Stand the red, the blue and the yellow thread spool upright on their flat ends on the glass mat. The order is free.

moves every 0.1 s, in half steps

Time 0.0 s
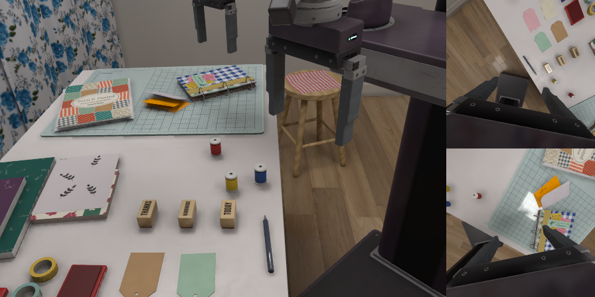C534 R490589506500600500435500576110e531478481 L526574374500600500435500576110e583480383

R502498500500500500460 L502498500
R502504488500500500460
R501512467500500500460
R498522444500500500478
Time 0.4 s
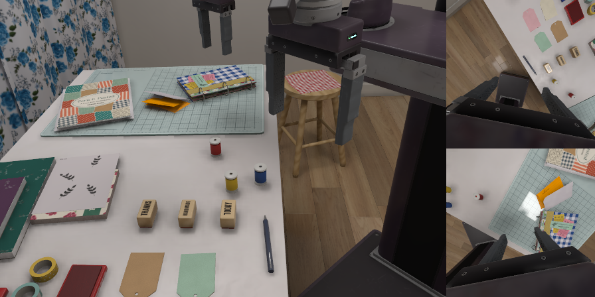C534 R490591502500600500435500576062e530478480 L526574375500600500435500576110e583480383

R497530424 L502500498
R497536413
R497538410
R496538408
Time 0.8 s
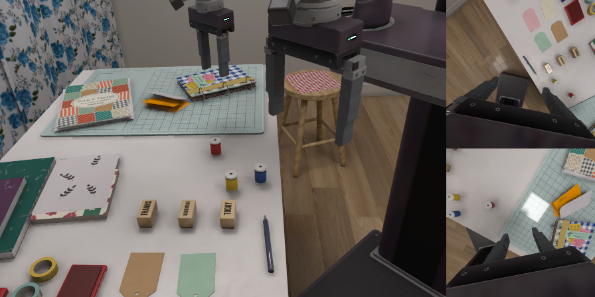C534 R489599484501600501435500576059e526479474 L525574374500600500435500576110e583480383

R498538407
R499540409
R497542410
R497546411
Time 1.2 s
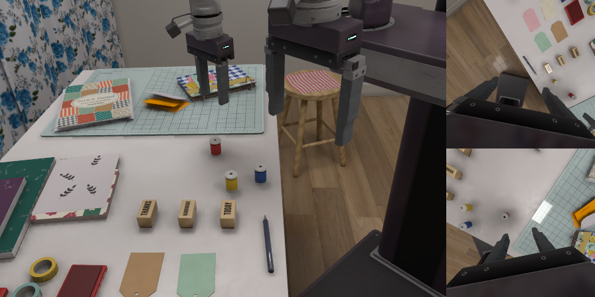C534 R488607467501600501435500576059e519483464 L525574374500600500435500576110e583480383

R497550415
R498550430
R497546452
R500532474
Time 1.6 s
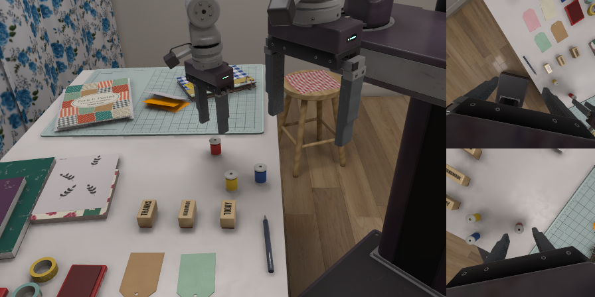C534 R487619452501600501435500576059e511491455 L525574374500600500435500576110e583480383

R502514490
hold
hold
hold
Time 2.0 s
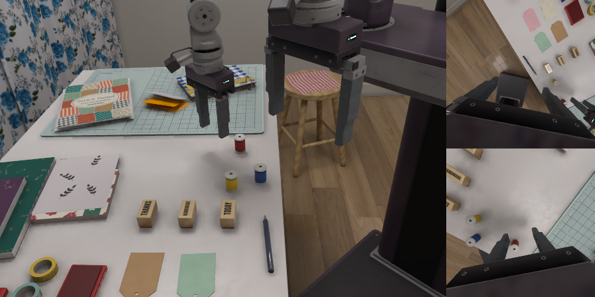C534 R487620451500600500435500576059e510493454 L525574374500600500435500576110e583480383

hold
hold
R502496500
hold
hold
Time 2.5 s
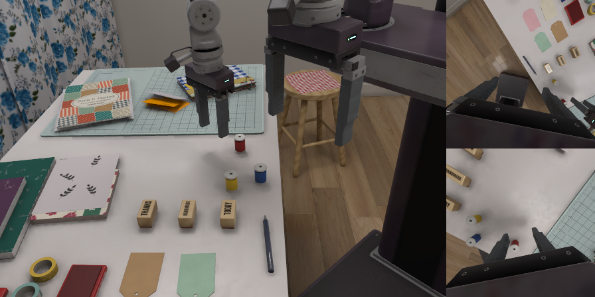C534 R487620451500600500435500576059e510492454 L525574374500600500435500576110e583481383

R508498501
R531498505
R558504509
R571526512
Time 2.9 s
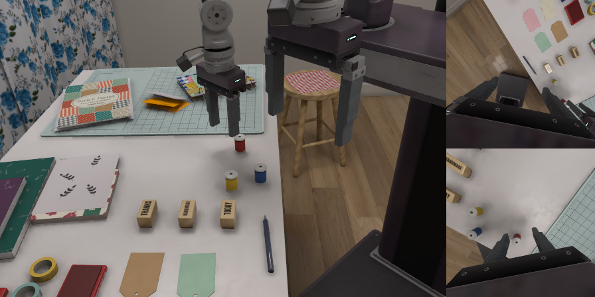C534 R495621453500600500435500576059e511491454 L525574374500600500435500576110e583481383

R566548510
R541558506
R516554502
R502532500
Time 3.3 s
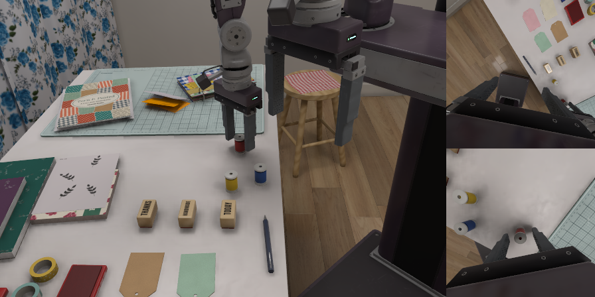C534 R502633454500600500435500576059e505500454 L525574374500600500435500576110e583481383

R502510500
hold
hold
hold
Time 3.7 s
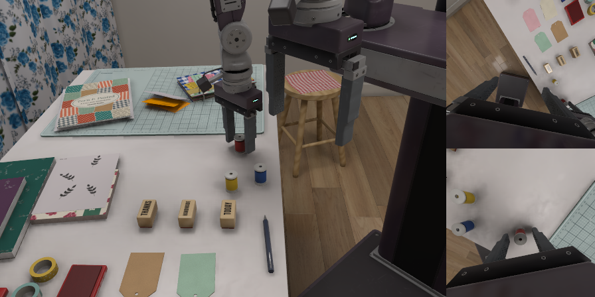C534 R502633454500600500435500576059e504501454 L525574374500600500435500576110e583480383

hold
R502498500500500500460
R502498500500500500460
R502498500500500502460
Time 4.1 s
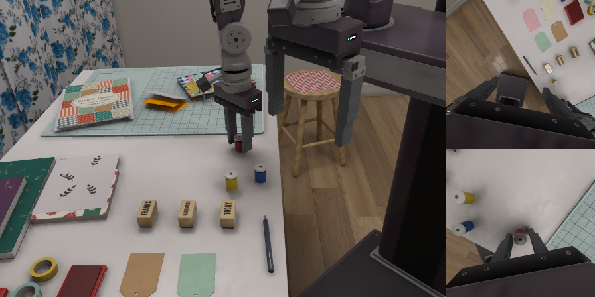C534 R502633454500600500435500576028e504501454 L525574374500600500435500576110e583481383

R502498500500500502460
hold
hold
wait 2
R502476502
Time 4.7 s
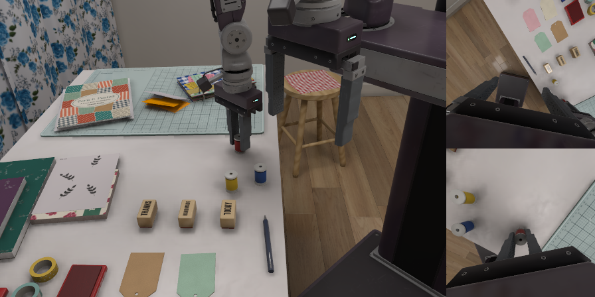C534 R502633454500600500435500576027e504501454 L525574374500600500435500576110e583481383

R503456510
R505448534
R507452560
R508468580
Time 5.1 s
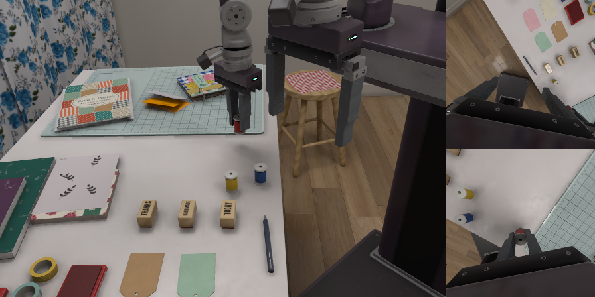C534 R502623463499600500435500576027e510492461 L525574374500600500435500576110e583481383

R507484590
R506498594
R503504590
R501512573
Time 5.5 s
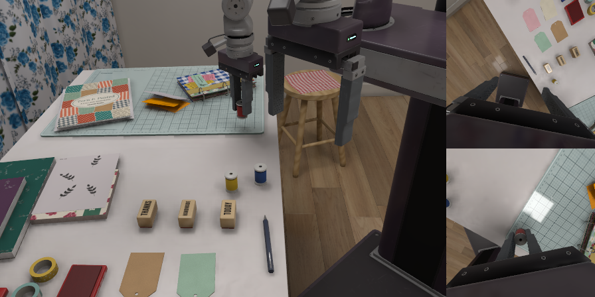C534 R505624481500600500435500576027e512492477 L525574374500600500435500576110e583481383

R497518549
R496512527
hold
hold
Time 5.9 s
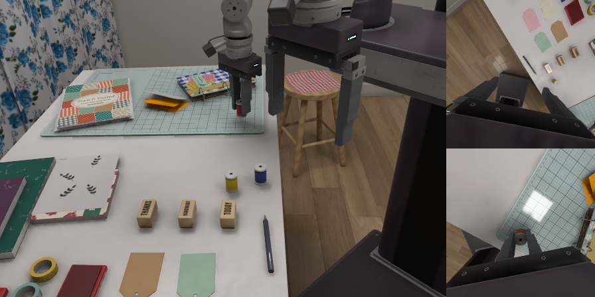C534 R504627486500600500435500576027e512495483 L525574374500600500435500576110e583480383

hold
R502514498
R502528498
R500528500
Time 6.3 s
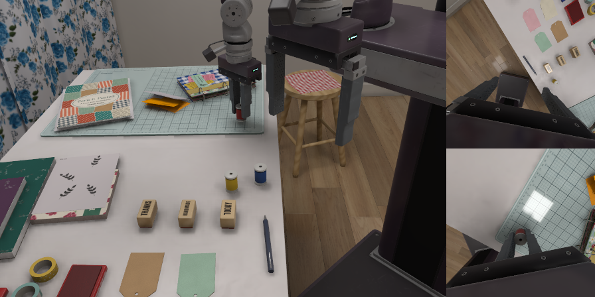C534 R504630486500600500435500576027e510498484 L525574374500600500435500576110e583480383

R502516500
R502506498
hold
R502500500
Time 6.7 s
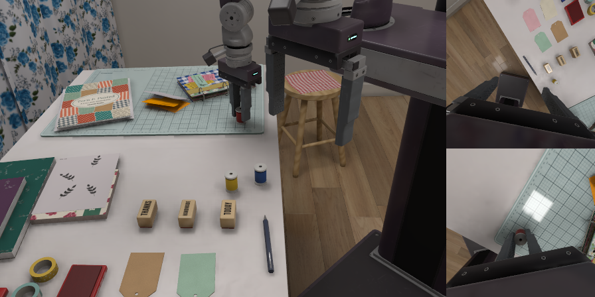C534 R504632486500600500435500576027e509500484 L526574374500600500435500576110e583480383

hold
R502500500500500500531
hold
hold
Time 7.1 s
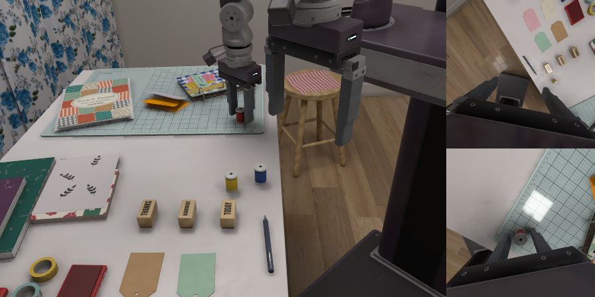C534 R504632486500600500435500576058e509500484 L525574374500600500435500576110e583481383

hold
hold
hold
R502470500
R502440498
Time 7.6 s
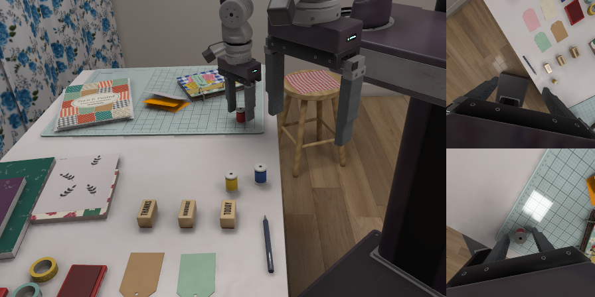C534 R504628486500600500435500576058e510498483 L525574374500600500435500576110e583481383

R505424479
R508424456
R512442429
R515466409
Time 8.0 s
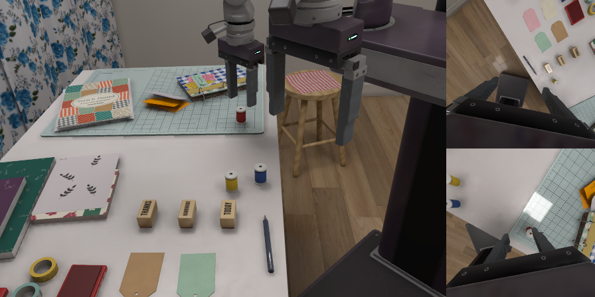C534 R505615475499600500435499576058e518485473 L526574374500600500435500576110e583481383

R515484399
R515494397
R515498395
R517498394
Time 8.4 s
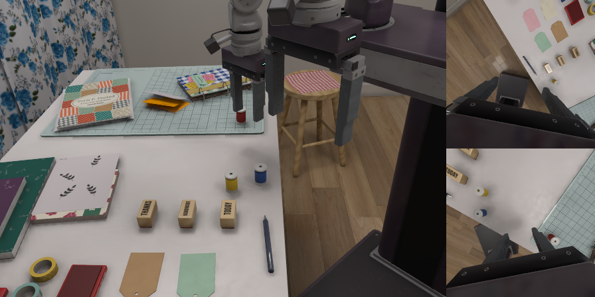C534 R508614454500600500435500576058e519483457 L525574374500600500435500576110e583481383

R517498394
R515500395
R513506395
R515514399
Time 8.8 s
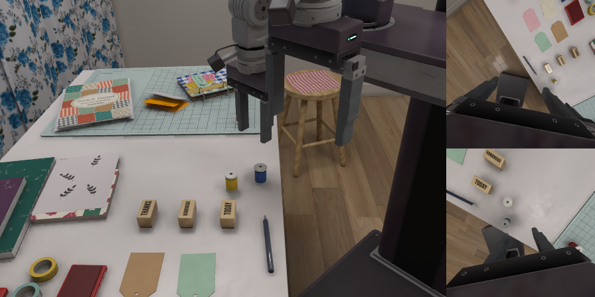C534 R510615432500600501435499576058e522484440 L525574374500600500435500576110e583481383

R514526421
R512532448
R508522473
hold
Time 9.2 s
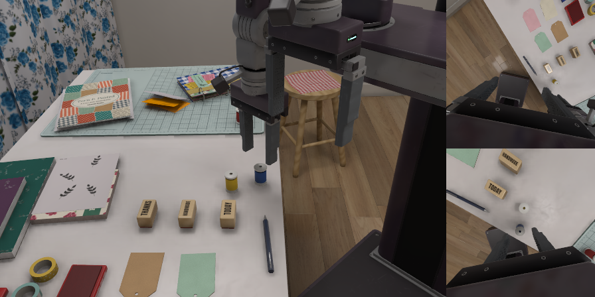C534 R511620423500600501435499576058e522489430 L525574374500600500435500576110e583481383

hold
hold
R504528499
R506556499
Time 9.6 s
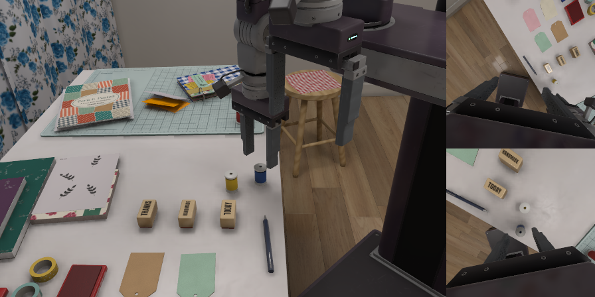C534 R512624423500600500435500576058e521491429 L526574374500600500435500576110e583480383

R504564499
R502554500
R504532501
hold
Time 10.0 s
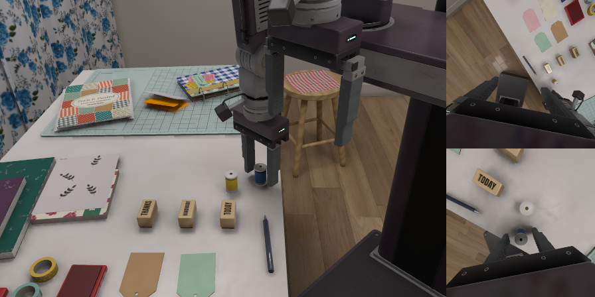C534 R512634423500600500435500576058e515502424 L525574374500600500435500576110e583480383

hold
hold
R500498500500500500460
R500498500500500500460
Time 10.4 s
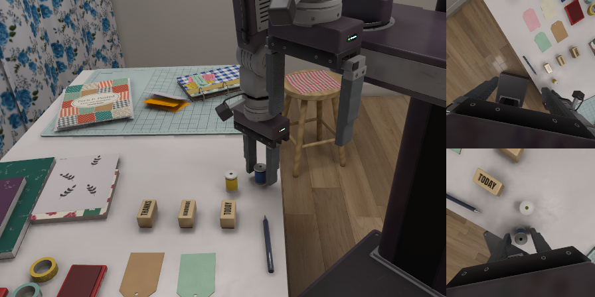C534 R512633423500600500435500576034e515502424 L525574374500600500435500576110e583480383

R502498500500500500460
R502498500500500500474
hold
hold
R501476504
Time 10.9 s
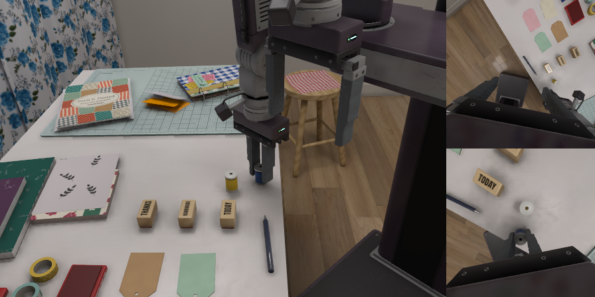C534 R512633423500600500435500576027e515502424 L525574374500600500435500576110e583481383

R498454510
R487446536
R477452564
R468468586
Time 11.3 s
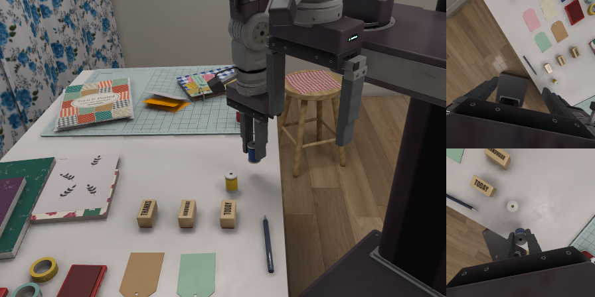C534 R508623432500600500435500576027e517492434 L526574374500600500435500576110e583480383

R462486595
R458494597
R456492596
R454490596
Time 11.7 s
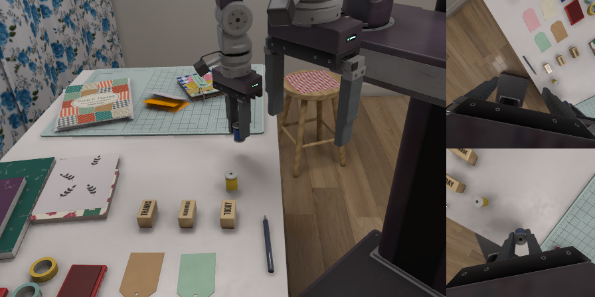C534 R502623450500600500435500576027e511491452 L525574374500600500435500576110e583481383

R454490596
R456494598
R458498599
R462504599
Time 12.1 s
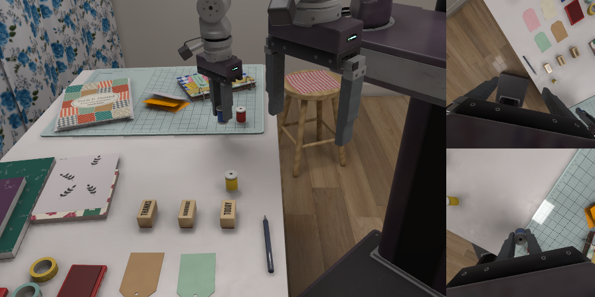C534 R491622473500600499435501576027e510492468 L525574374500600500435500576110e583480383

R464508594
R471518577
R482526553
R492520527
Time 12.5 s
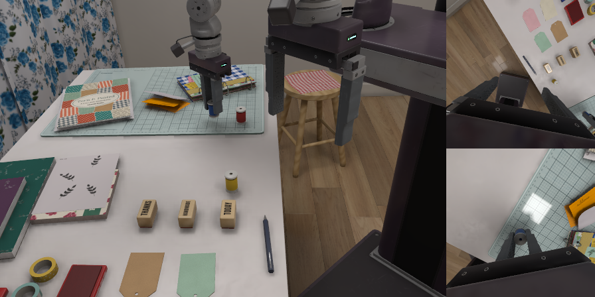C534 R486626487500600499435501576027e509498479 L525574374500600500435500576110e583480383

hold
hold
hold
R500512500
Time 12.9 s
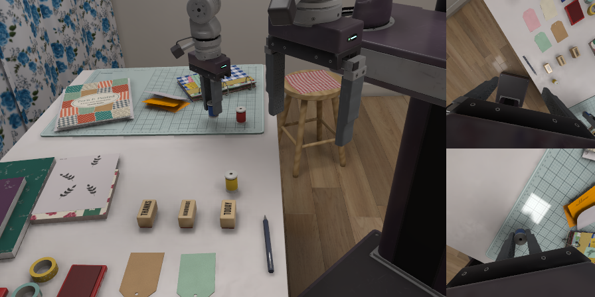C534 R485627488500600500435500576027e508499480 L525574374500600500435500576110e583480383

R500526500
R500526498
R500516498
R500506500
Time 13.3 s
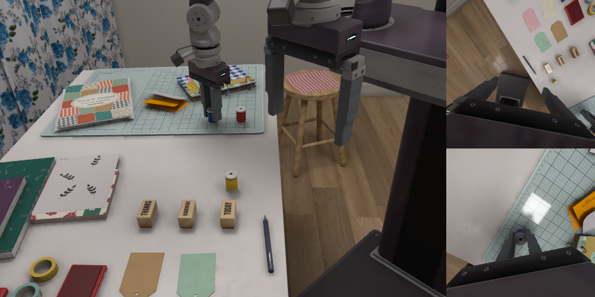C534 R485632487500600500435500576027e506503480 L525574374500600500435500576110e583480383

R502500500
hold
hold
R502498500500500500531
hold
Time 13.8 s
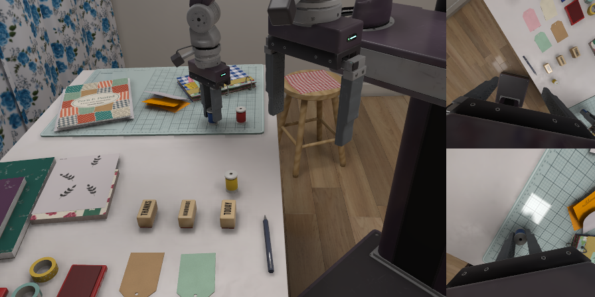C534 R485632487500600500435500576027e506504480 L525574374500600500435500576110e583480383

hold
hold
hold
hold
R502468500
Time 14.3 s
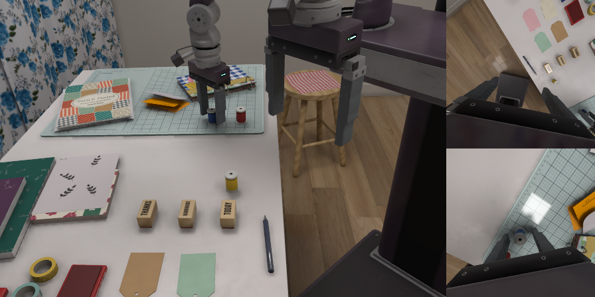C534 R485631487500600500435500576058e506504480 L525574374500600500435500576110e583480383

R503436495
R508420473
R512422446
R516444419
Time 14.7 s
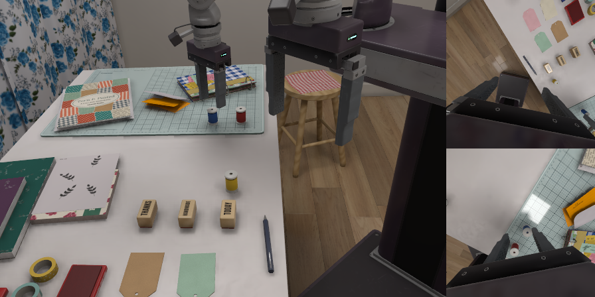C534 R486616480499600501435499576058e513491474 L526574374500600500435500576110e583480383

R517470398
R520488390
R520496388
R522498388
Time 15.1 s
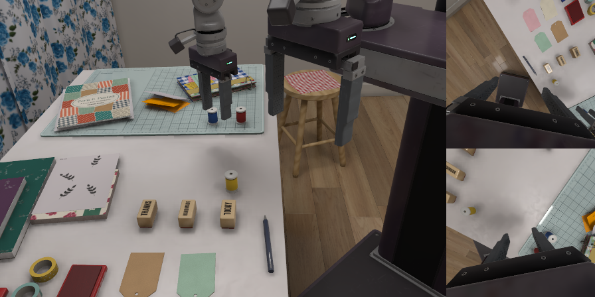C534 R489613457500600501435499576058e515487460 L525574374500600500435500576110e583481383

R522498388
R521500386
R521502386
R522508388
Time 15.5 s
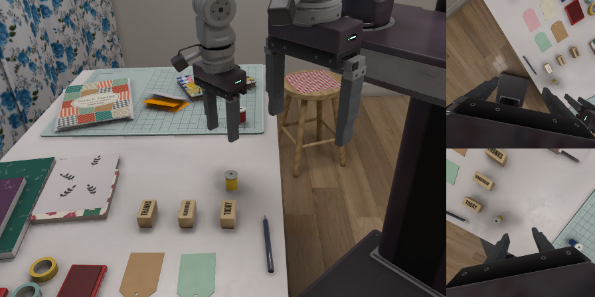C534 R493614434500600502435499576058e517487444 L525574374500600500435500576110e583481383

R520514394
R517524414
R513532439
R507522469
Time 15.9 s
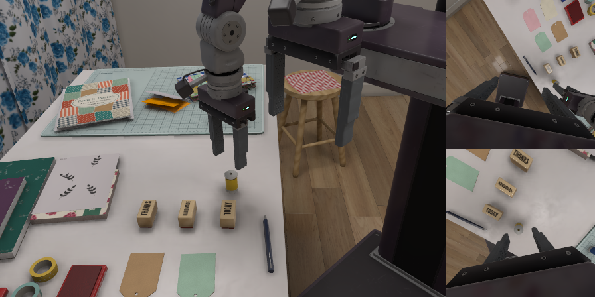C534 R496619418500600501435499576058e518492431 L525574374500600500435500576110e583480383

hold
hold
hold
R504528499
